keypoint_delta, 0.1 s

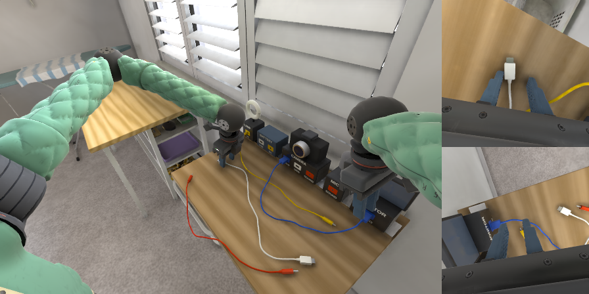R 264 441 279, 10 98 -18, -87 0 -49, 25. L -41 560 595, -15 98 14, 69 0 72, 40. Camera 575, -7 64 77, 99 12 0

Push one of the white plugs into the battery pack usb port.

R500500500 L494500502
